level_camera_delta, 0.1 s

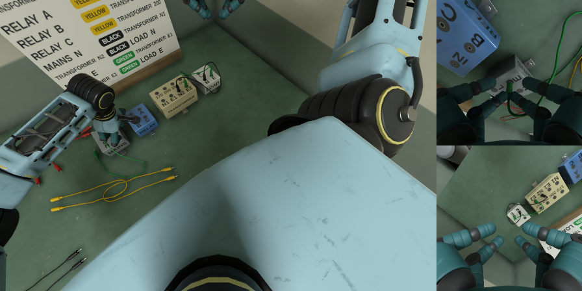R -10 266 468, 0 100 0, -100 0 5, 33, tips 19 -24 109, 19 24 109, -19 17 131, -19 -17 131. L -362 516 263, -31 95 2, 1 3 -100, 32, tips 19 24 109, 19 -24 109, -19 -9 128, -19 8 127. Base. Head -40 68. Camera 597, 0 92 38, 100 0 0

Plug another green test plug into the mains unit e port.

R499500501500500500500i500500500m500500500r500501499 L498517500499500498499t500500500i500500500m500515494r500485494 B500500500
